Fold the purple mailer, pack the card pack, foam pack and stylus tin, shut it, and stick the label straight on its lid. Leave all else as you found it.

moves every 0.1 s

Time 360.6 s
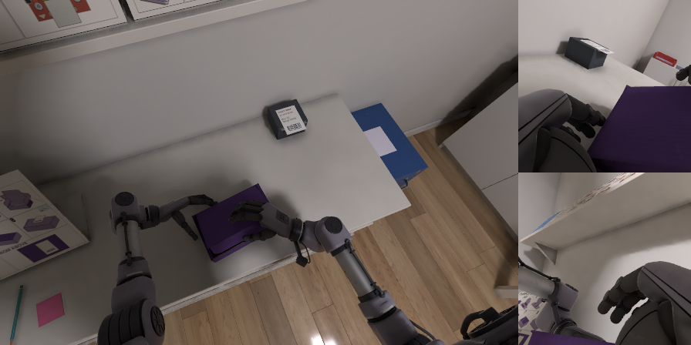C565 R488676289410542492460425552066t514505625i524586625m505586625r486586622l464586609e579651215 L457697300576554464458500409096t515512623i526391623m505394626r484394622l460398603e443636232

Li499506502
Rt499507500
Rt499507500 Li499506502
R498502502497499500500 Li499507502
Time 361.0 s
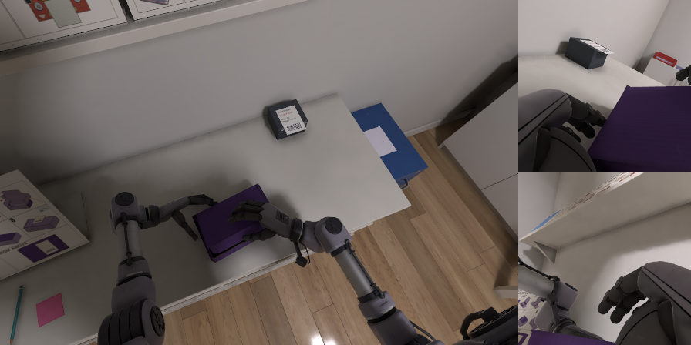C565 R488676289410543492460425552065t515506625i524586625m505586625r486586622l464586609e578651215 L457697300576554465458500409096t515512623i526392623m505394626r484394622l460398603e443636232

R497504504492498497500t499508500
R496505505488498495500 Li499507503
R495506506485498495500
R495507507484498494500
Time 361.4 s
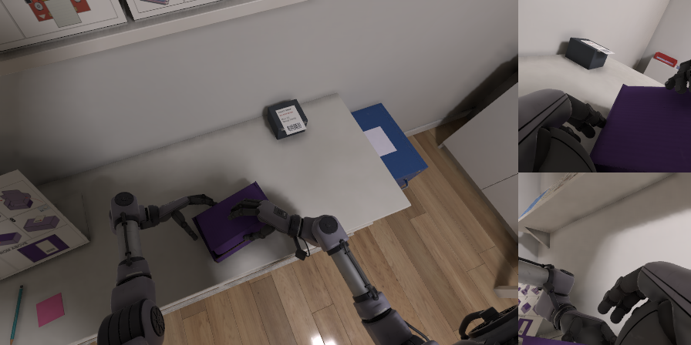C565 R487678291414548482453440565064t515507625i524586625m505586625r486586622l464586609e575651215 L457697300576555465458500409096t515512623i526394624m505394626r484394622l460398603e443636232

R495507508484498494500t499508499
R495507506486497495500 Li499507502
R496507505487497496500
R498507502494498499500t501512500
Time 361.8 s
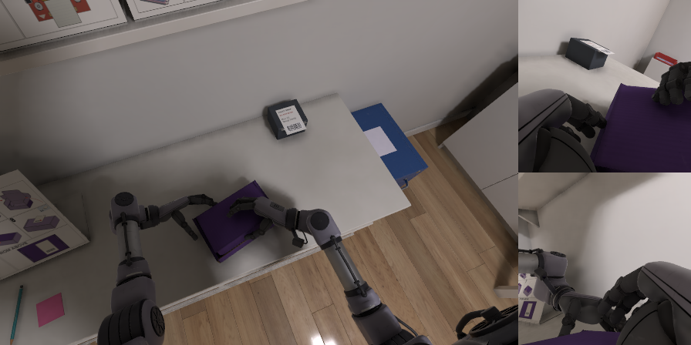C565 R487681293420552470446458573068t513503624i524586625m505586625r486586622l464586609e571652217 L457697300576554465458500409096t515512623i526395624m505394626r484394622l460398603e443636232

R501509497504499504500t501514500
R503509491506500505500t501515500
R505508488503500504500t502515500
R506508486501499503500t502514500 L502501497500502500500
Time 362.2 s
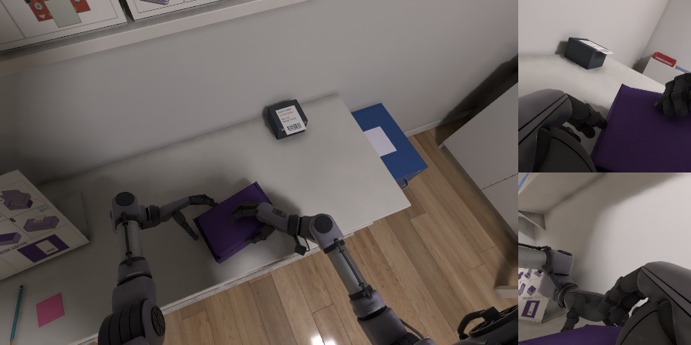C565 R488684289418551473447452570061t515510624i524586625m505586625r486586622l464586609e573652216 L457697300576554464458500409096t515512623i526395624m505394626r484394622l460398603e443637232

R506509487503500504500
R505512488506500505500
R505514489509500506500t500504500
R504514492509500506500t500501500 Li500504501
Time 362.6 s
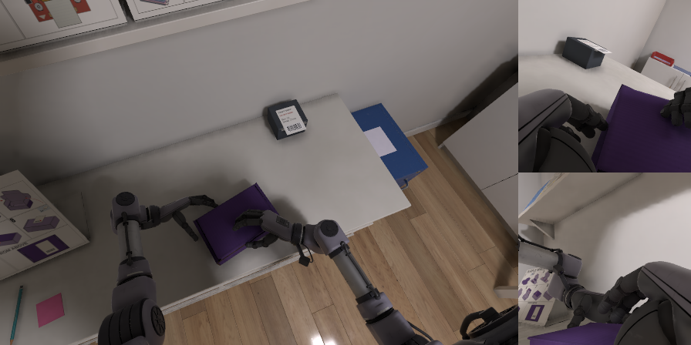C565 R490688285415548478451440563051t518520624i524586625m505586625r486586622l463588609e577651215 L458697300576554464457500410096t515512623i526398625m505394626r484394622l460398603e443636232

R504516493508500505500t498495500l501497501
R502514495505500503500t497493500 Li500504501
R502511497t498493500l501496502 Li500504501
R501507498t499493500l501495502 Li500504501
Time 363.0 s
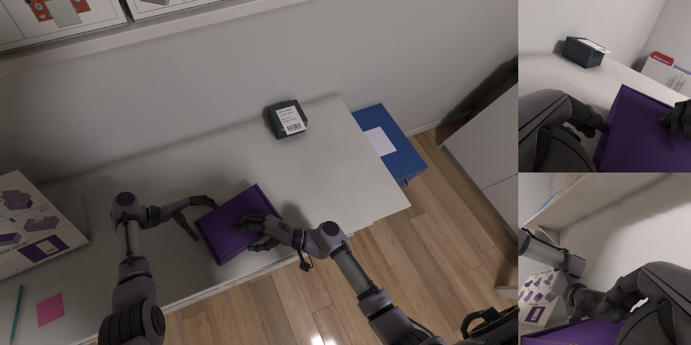C565 R491693284413546482453434559060t515512624i524586625m505586625r486586622l463590609e579651217 L458697299576554463457500410096t515512623i525400626m505394626r484394622l460398603e443636232

Rt500495500
R500504499l501494502
Rl501494501
Rl501493501
Rl502491502 L500500499
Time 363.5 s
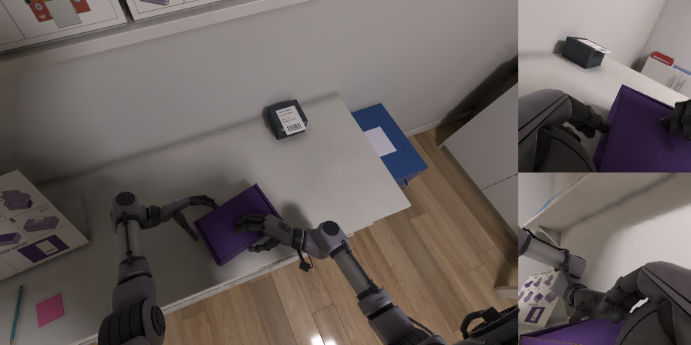C565 R491693284413546482453434558063t515508624i524586625m505586625r486586622l464587610e579651218 L458697300576554464457500410096t515512623i525401626m505394626r484394622l460398603e443636232

R501502498l501495500 L498494500
R501499497l501497500 L495486500500499500500
R500498496l500498499 L494480501500498500500i500501500
R500496497l500500499 L494479501500498500500i501493499
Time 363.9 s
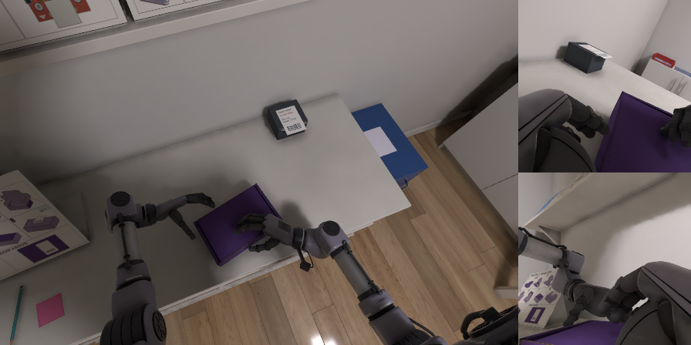C565 R491691284413546482453434559063t515508624i524586625m505586625r486586622l464583611e579651217 L456691300576555465458500409096t515512623i525404627m505394626r484394622l460398603e443639229

R500493499l500500498 L491478499500498500500i501491498
R500489500l500502499 L488478494500498499500
R501481500l499502500 L485479485
R503472501l499503500 L483481478
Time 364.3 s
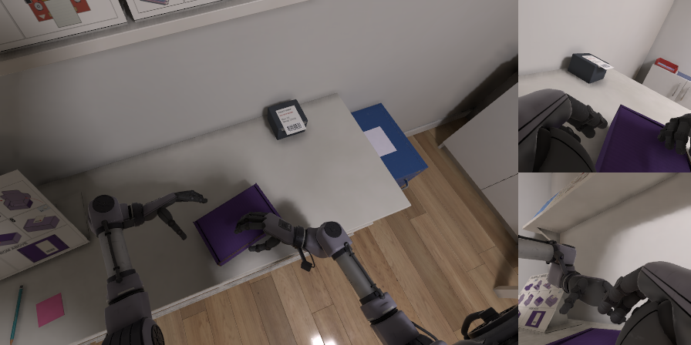C565 R491686284413546481453435559063t515508624i524586625m505586625r486586622l464585609e580650215 L451682297577555467460500408096t515512623i526395624m505394626r484394622l460398603e442642222

R514471507 L483484475
R529474516 L482484474
R540479521 L483484475
R543482523500500501500 L483484475
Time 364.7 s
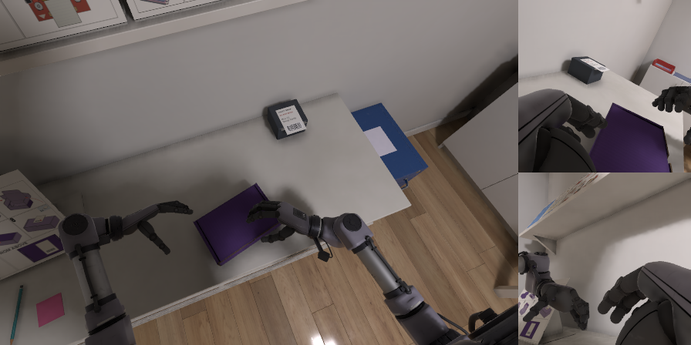C565 R500676288413546481453435560063t515508624i524586625m505586625r486586622l464586609e596646220 L444675287577555467460500408096t515512623i526395624m505394626r484394622l460398603e436645211

R540484522 L484486477
R536486520 L487489481
R524492513 L492493489
R509498505
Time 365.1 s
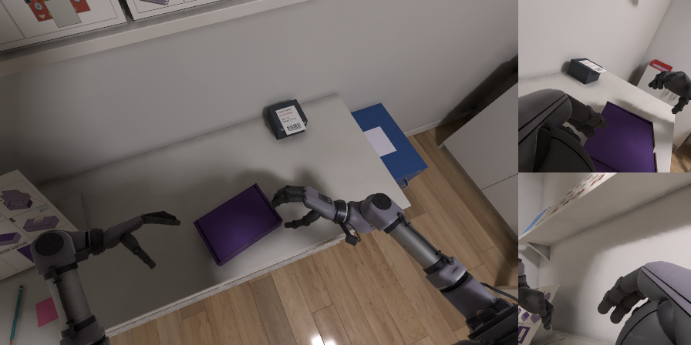C565 R518669297413546481453435559063t515508624i524586625m505586625r486586622l464586609e615637232 L438669278577555467460500408096t515512623i526395624m505394626r484394622l460398603e430645202

hold
hold
R496502508499503501500 L500500498505502502500
R492503517499506501500 L500499494510504505500
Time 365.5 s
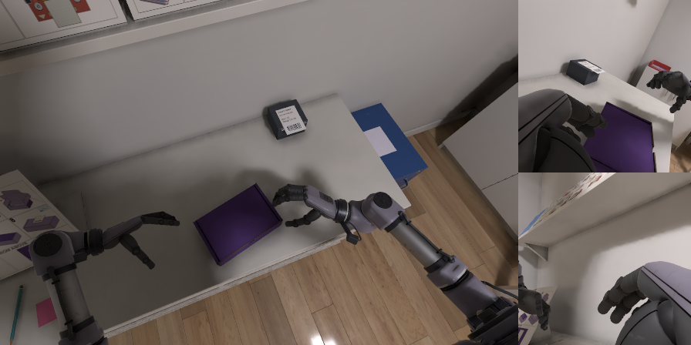C565 R517669298413545482454435560063t515508624i524586625m505586625r486586622l464586609e614637232 L438669278577555467460501408096t515512623i526395624m505394626r484394622l460398603e429645202

R487504523499508501500 L499499492512505506500
R486505527498509502500 L499499492514506506500
R484504530498510502500 L499498491515507507500
R484505530498511502500 L499498491515507507500
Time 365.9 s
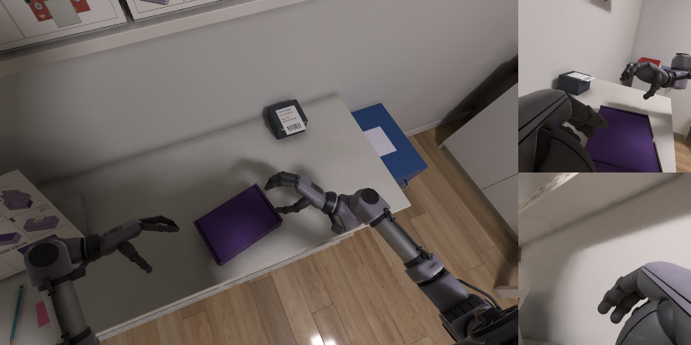C565 R511671311410542493464436568063t515508624i524586625m505586625r486586622l464586609e604644234 L437669274567570474450516415096t515512623i526395624m505394626r484394622l460398603e429646196

R485505529498511502500 L500499491515507506500
R485505529498511502500 L500499490515507506500
R484504529498511502500 L500499491515506507500
R484505529498510501500 L499500491514506507500
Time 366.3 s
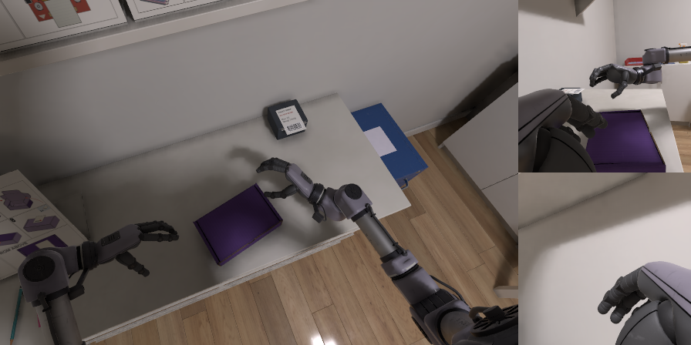C565 R504673324408539506478437574063t515508624i524586625m505586625r486586622l464586609e592649236 L436669271557581485440529426096t515512623i526395624m505394626r484394622l460398603e428646190

R484505530498510501500 L499500490514507506500
R484505530498511502500 L499499491515507506500
R485505528498511502500 L500499491515506506500
R485505529498511502500 L500500490515506507500
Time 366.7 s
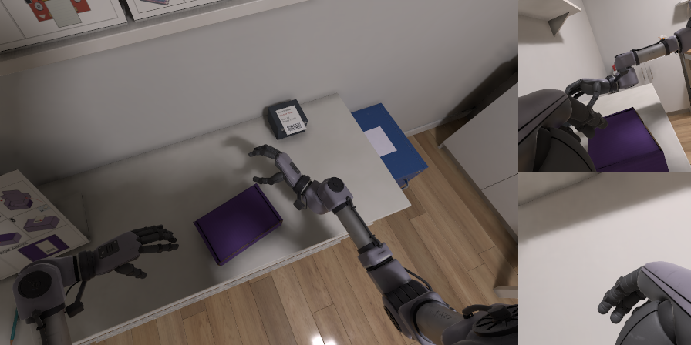C565 R497675337409537519492439579063t515508624i524586625m505586625r486586622l464586609e580651241 L436669267548588499430538440096t515512623i526395624m505394626r484394622l460398603e426645182

R484504529498510502500 L499500490515507507500
R485504528498510501500 L499499491514507506500
R487504525499509501500 L500500491513506505500
R489504519499507501500 L500500492511505505500
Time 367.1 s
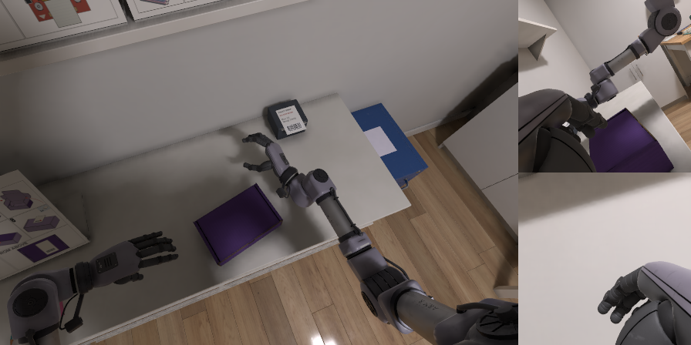C565 R491676350411535530505441581063t515508624i524586625m505586625r486586622l464586609e570652248 L435669264540591514420542456096t515512623i526395624m505394626r484394622l460398603e424644174

R494502511499504500500 L500500496506503503500
hold
R500500500500501500500
hold
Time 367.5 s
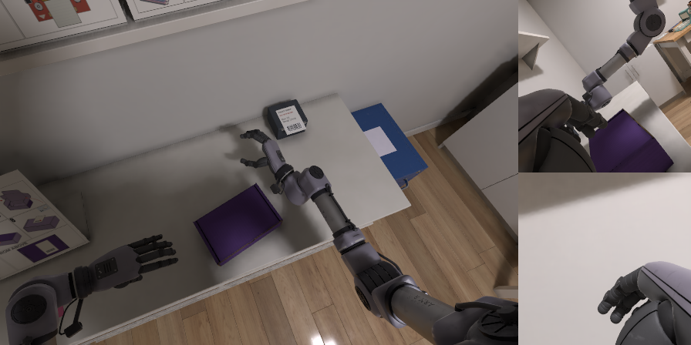C565 R489677353412535534508442581063t515508624i524586625m505586625r486586622l464586609e567651250 L435669263538591518418542461096t515512623i526395624m505394626r484394622l460398603e423643172

hold
hold
Rt500498501i500503501m500495499r500499500
Rt500492501i501509501m500479490r501484495l502493501
Rt500485500i501512501m500465472r503462478l506473496
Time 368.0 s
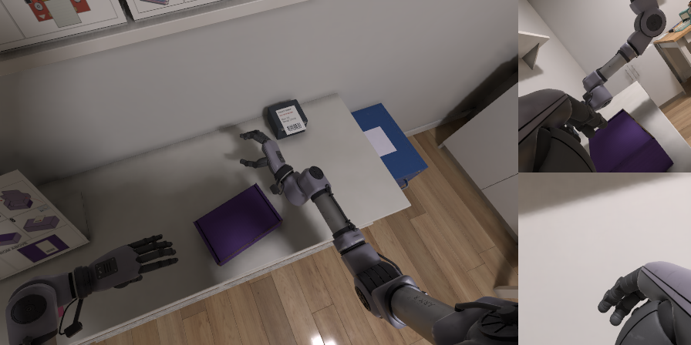C565 R489677353413535534508442581064t515506625i524588626m505582624r486585622l464586609e567651250 L435669263538591518418542460096t515512623i526395624m505394626r484394622l460398603e423643172

Rt500484498i501514498m500466460r503460459l510452474
Rt501489498i501509498m500481463r502473456l507462456
Rr500491471l503482460
Rl500498479
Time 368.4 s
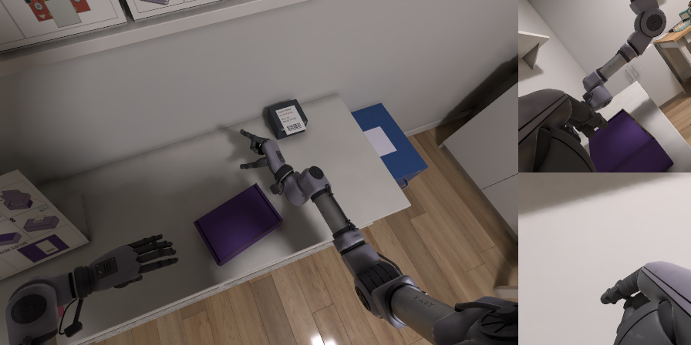C565 R489677353413535534508442581069t515489623i526602626m505544578r489539573l473537569e567651250 L435669263538591518418542460096t515512623i526395624m505394626r484394622l460398603e423643172

Rt500499500m500500497r500500494l500501491
Rm500500498r500501496
Lt505497501i500497499
Lt533476502i501487494m500491498r500497499
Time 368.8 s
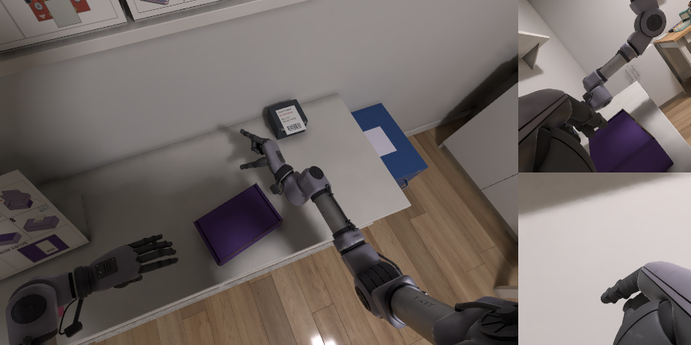C565 R489677353413535534508442581071t515488623i526602625m505544574r489540567l473537560e567651250 L435669263538591518418542460096t516512623i526394624m505394626r484394622l460398603e423643172

Lt556446489i502478488m500481495r499488496l499496497
Lt552420469i504469477m500467488r498475488l498490492
Lt514413454m500464480r497473484l496484486
Lt486436462m500480487r498481487l496482483
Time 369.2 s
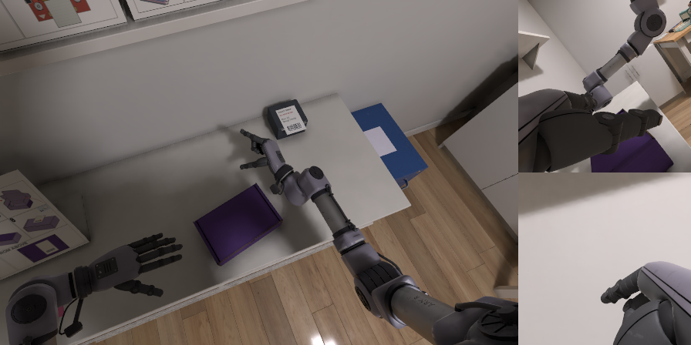C565 R489677353413535534508442581071t515488623i526602625m505544574r489540566l473537560e567651250 L435669263538591518418542460054t580431595i529365606m505359613r481370611l459390598e423643172

Li501493493m500490491r499490492l497489489
Lm500494494r499492492l499494493
Lt492495498i500496496m500495495r499494493l499496495
Li500497496l499497497 B501498495
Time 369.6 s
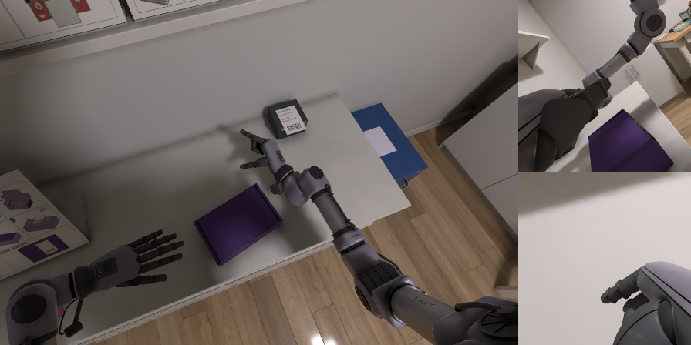C565 R489677353413535534508442581071t515488623i526602625m505544574r489540566l473537560e567651250 L435669263538591518418542460030t559398575i530359600m505347602r480357599l456381589e423643172

Li500497496 B504492482
Li500498497l500498497 B508483464
Li500497496l500498497 B512475449
Ll500500499 B513472442
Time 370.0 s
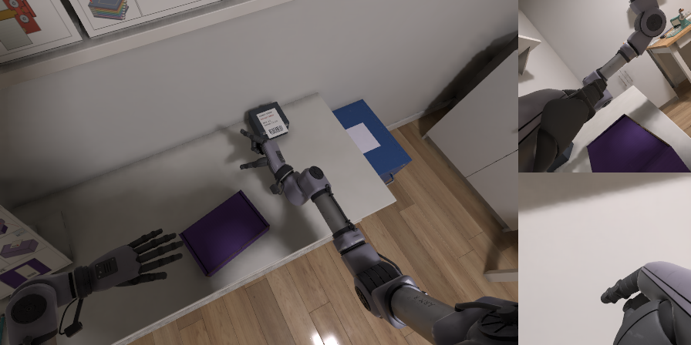C564 R492678357413535535510442581071t515488623i526602625m505544574r489540566l473537560e568652253 L436670268538591517418542462028t556396574i530359600m505347602r480355597l456378585e423644178

B513473443
B511477451
B507484467
B503493485
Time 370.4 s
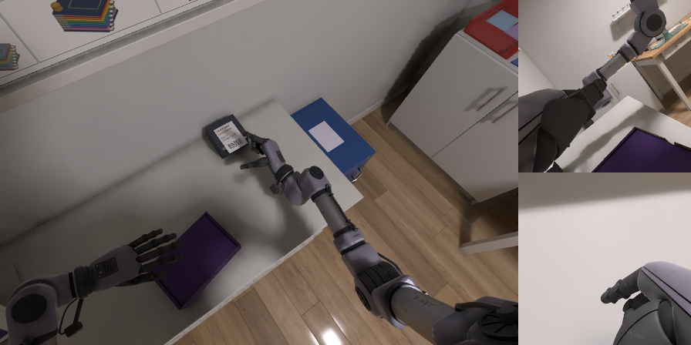C565 R488678353412535534508442581071t515488623i526602625m505544574r489540566l473537560e567652250 L434670263538591518418542460028t556396574i530358599m505347602r480355597l456378585e422644174

hold
L498500498
hold
hold
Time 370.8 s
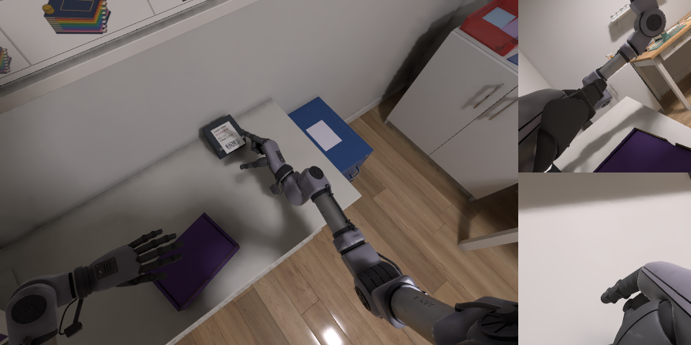C565 R488678353412535534508442581071t515488623i526602625m505544574r489540566l473537560e566652250 L434670263538591518418542460028t556396574i530358599m505347602r480355597l456378585e422644172

hold
R500500500
hold
hold
hold
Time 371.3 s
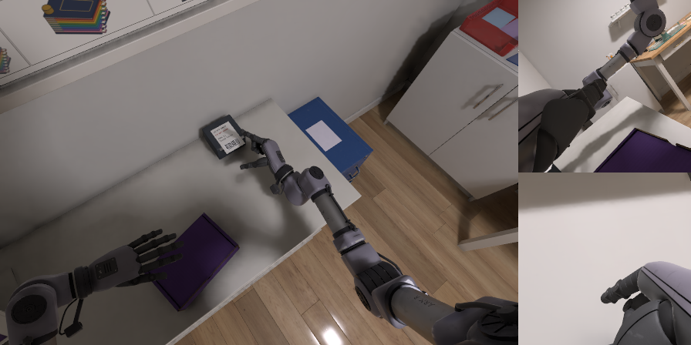C565 R488678353412535534508442581071t515488623i526602625m505544574r489540566l473537560e566652250 L434670263538591518418542460028t556396574i530358599m505347602r480355597l456378585e422644172

R499504501t500501500i500499500
R498508502t500505501i500496500
R498510503t500508501i500494500
R498511503t500510501i500494499
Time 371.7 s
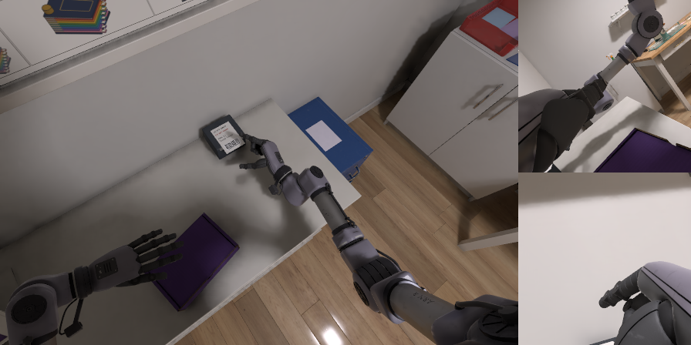C565 R487681354413535534508442581060t515494624i525595627m505544574r489540566l473537560e565652253 L434670263538591518418542460028t556396574i530358599m505347602r480355597l456378585e422644172

R498511503t500510500
R498511503t500510500i500494499
R498510503t499510500i499492500
R498510503t499511500i499490500
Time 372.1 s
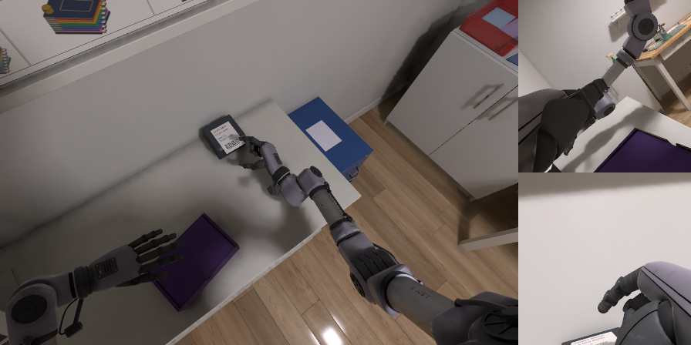C565 R486686355412535534508442581043t515507624i524586626m505544574r489540566l473537560e563651257 L434670263538591518418542460028t556396574i530358599m505347602r480355597l456378585e422644172

R498510503t500511500i499490500
R497509503t501500500i500498500
R497507504t501504500i500496500m500500499r500500499l500500499
R497505504t500498500i500498500m500499500l500500499
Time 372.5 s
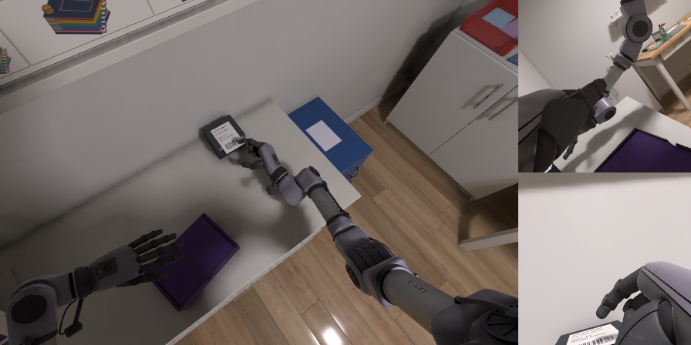C565 R485689357412535534508442581033t516513624i523579626m505544574r489540566l473537559e561649261 L434670263538591518418542460028t556396574i530358599m505347602r480355597l456378585e422644172

R497504504t500503500i500495500l500500501
R496502505t500504500m500500501l500500501
R497502505r500500501
R497501505t500502500i500496500l500500499
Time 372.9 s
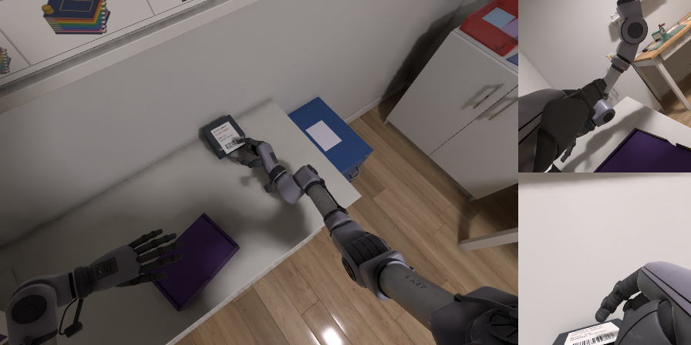C565 R484690359412535534508442581028t516517624i523575626m505543575r489540566l473537560e559648265 L434670263538591518418542460028t556396574i530358599m505347602r480355597l456378585e422644172

Rt500506499i500492498m500500498r500500499l500500498
Rt499501500i500501500m500500499r500499500l500500499
Ri500503500l500500501
R500501500m500500501r500500501l500500501
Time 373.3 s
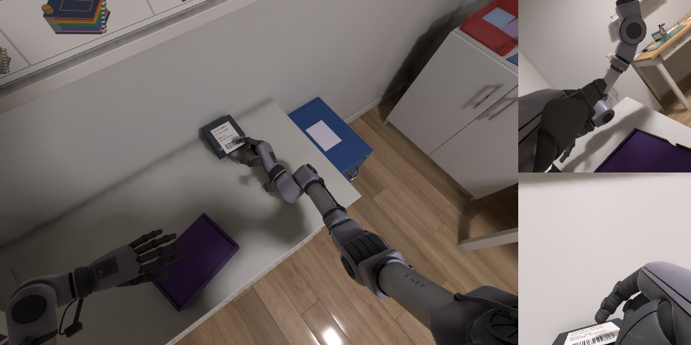C565 R483691359412535534508442581025t515519624i523574625m505543574r489539566l473537559e558647266 L434670263538591518418542460028t556396574i530358599m505347602r480355597l456378585e422644172

hold
hold
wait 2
R496500505
R493501510
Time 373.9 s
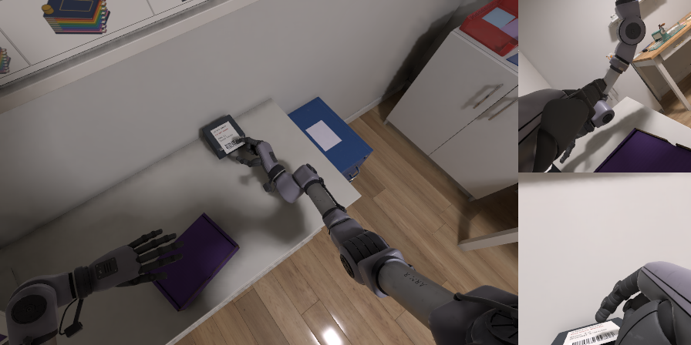C565 R483691360413535534508442581026t515518624i523575625m505543574r489540566l473537559e557647267 L434670263538591518418542460028t556396574i530358599m505347602r480355597l456378585e422644172

R491500513
R492501512
R495501507
hold
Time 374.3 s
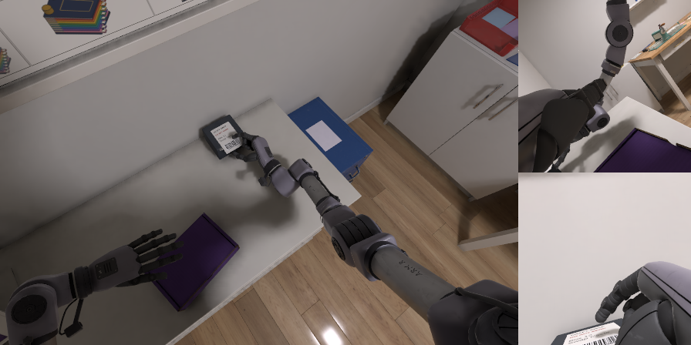C565 R480691364412535534508442581026t515518624i523575625m505543574r489540566l473537559e553642275 L434670263538591518418542460028t556396574i530358599m505347602r480355597l456378585e422644172

hold
R501501500
hold
hold
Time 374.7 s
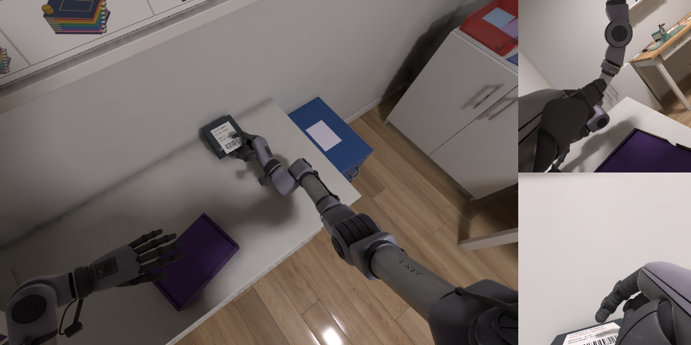C565 R479691365412535534508442581026t515518624i523575625m505543574r489540566l473537559e553642275 L434670263538591518418542460028t556396574i530358599m505347602r480355597l456378585e422644172

Rt500503500i500499500
Rt500506500i499496500
hold
Rt500505500i499496500
Rt500504500i499496500
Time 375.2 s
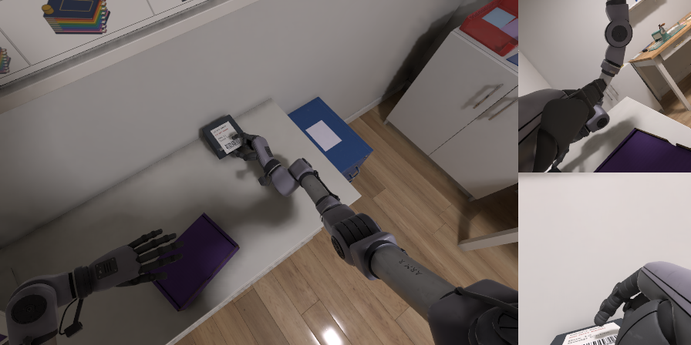C565 R480691365412535534508442581017t515525624i523570625m505543574r489540566l473537559e553642275 L434670263538591518418542460028t556396574i530358599m505347602r480355597l456378585e422644172

Rt500504500i500496500
Rt500504500i499496500
Rt500504500i500496500
Rt500504500i500495500
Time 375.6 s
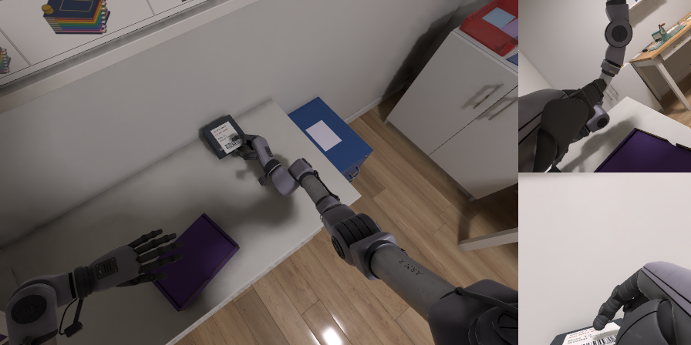C565 R480691365413535534508442581010t515529624i522565626m505543574r489540566l473537559e553642275 L434670263538591518418542460028t556396574i530358599m505347602r480355597l456378585e422644172

Rt500504500i500495500
Rt500504500i500495500
Rt500504500i500495500
Rt500504500i500495500
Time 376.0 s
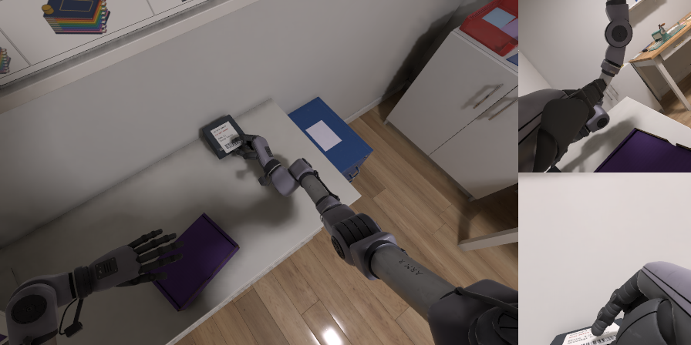C565 R480691365412535534508442581003t515534624i522559626m505543574r489540566l473537559e553642275 L434670263538591518418542460028t556396574i530358599m505347602r480355597l456378585e422644172

Rt500505500i500495500
Rt500505500i500495500
Rt500505500i500495500
Rt500505500i500495500
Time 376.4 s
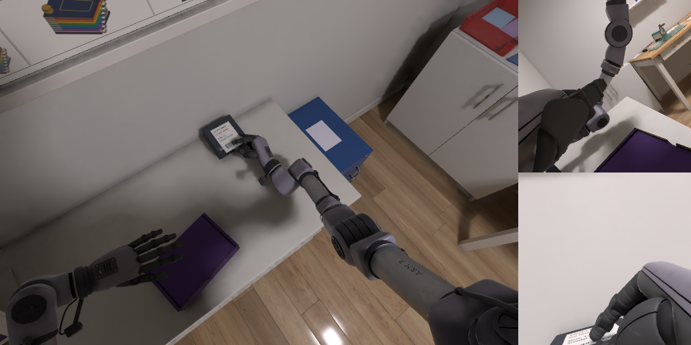C565 R480691365412535534508442581000t515539625i521554626m505543574r489540566l473537559e553642275 L434670263538591518418542460028t556396574i530358599m505347602r480355597l456378585e422644172

Rt500502499i500497499
Rt501506497i500493496m500500498r500500498l500500498
Rt501509496i499491496m500500497r500500497
Ri499492497m500500497r500500497l500500497
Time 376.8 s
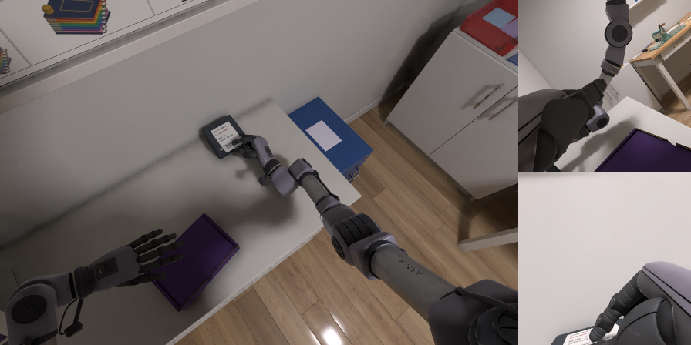C565 R479691365412535534508442581000t515540624i521552625m505544572r489540564l473537558e553642275 L434670263538591518418542460028t556396574i530358599m505347602r480355597l456378585e422644172

R501500500t501505499i500496499m500500497r500500497
R501495499m500500497r500500497l500500498
R502489497m500500497r500500497l500501498
R504485495i500495498m500500497r500501498
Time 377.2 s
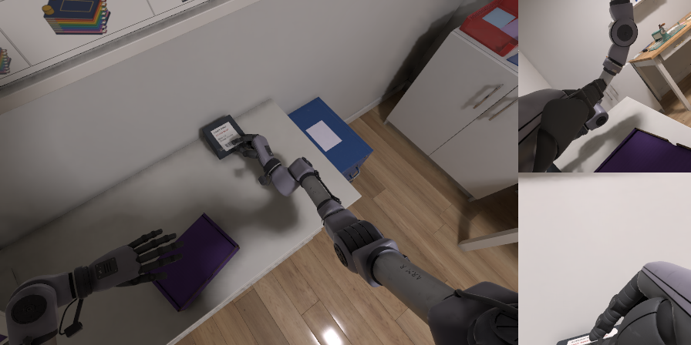C565 R480688364412535534508442581000t514541624i521551625m505544568r489540561l473538555e554644272 L434670263538591518418542460028t556396574i530358599m505347602r480355597l456378585e422644172

R505482493501500501500
R505478493503500502500i500496499r500501499l500501499
R505474492504500503500
R505474488504500503500
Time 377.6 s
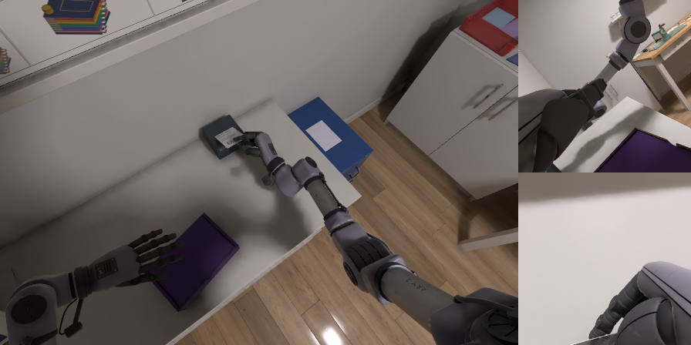C565 R482679361412532535509439579000t514541624i521551626m505544567r488541559l473539554e560649262 L434670263538591518418542460028t556396574i530358599m505347602r480355597l456378585e422644172

R504477483504500503500i500496498
R501484472504499503500
R498493461503499502500t502505498i500495498
R496498454502499502500t502506498i500494498m500501499r500500499l500500499
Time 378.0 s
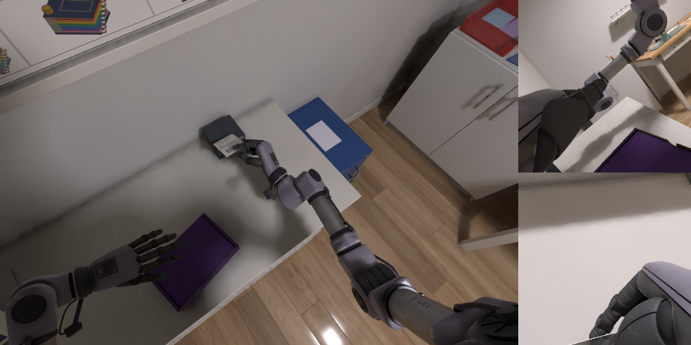C565 R482672347411527536511435576000t515541624i521551625m505544567r488541559l473539554e564653249 L434670263538591518418542460028t556396574i530358599m505347602r480355597l456378585e422644172

R496499454502499502500t502507498i500493497m500501498r500501498
R496499456502499502500t502508497i499492496m500501497r500501498l500501498
R496500456502499502500t502509497i499491496r500501498
R496500455502499502500t502509497i499490496m500500498
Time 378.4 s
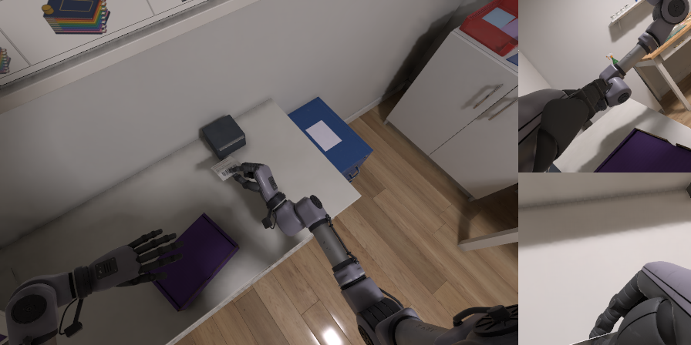C565 R481672327410524536512434574000t514542624i521551625m505545564r488543557l472540552e565654232 L434670263538591518418542460028t556396574i530358599m505347602r480355597l456378585e422644172

R496500454502499502500l500500499
R496500457502499502500
R497500463502499501500
R498500478
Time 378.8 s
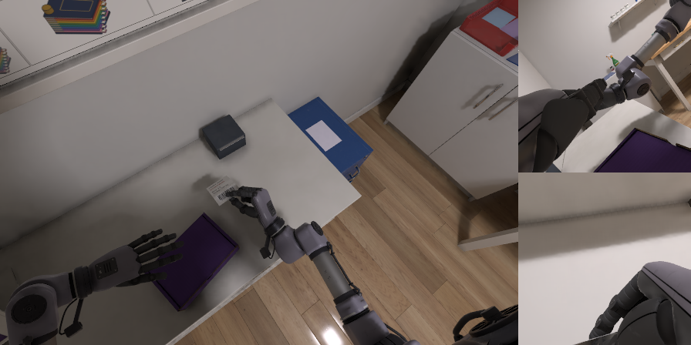C565 R479672310409521536513432572000t514542624i521550625m505545563r488543556l472540551e564653215 L434670263538591518418542460028t556396574i530358599m505347602r480355597l456378585e422644172

hold
Rt502508497i499493497
R500500501t502504499i499496499
Rt502503499i500497499m500500502r500500501l500500501 B499500501
